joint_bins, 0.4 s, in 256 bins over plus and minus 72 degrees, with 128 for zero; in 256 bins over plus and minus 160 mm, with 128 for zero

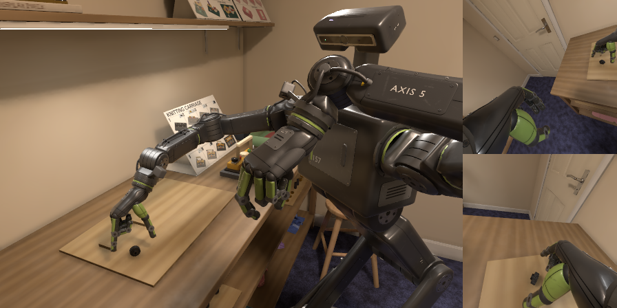R joints 72 44 -79 86 69 -47 43, 599 -154 59, -4 34 -94, 99 14 0, 62, tips 15 -7 124, 15 98 126, 6 44 75, -10 40 66, -21 39 59. L joints 137 57 -104 128 92 -82 70, 394 192 304, -1 0 -100, -100 1 1, 31, tips 15 -23 124, 24 -69 125, 6 -70 125, -10 -40 66, -21 -39 60. Torso joints 368. Base. Camera 618 581 574, -36 -86 -37, -92 39 -1

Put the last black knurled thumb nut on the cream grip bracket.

122 133 130 128 138 142 132 80 128 140 128 128 118 128 128 128 128 128 128 128 128 128 128 128 128 128 128 128 128 128 84 128 128 128 128 128 128 128 128 128 128 128 128 128 128 128 128 128 128 128
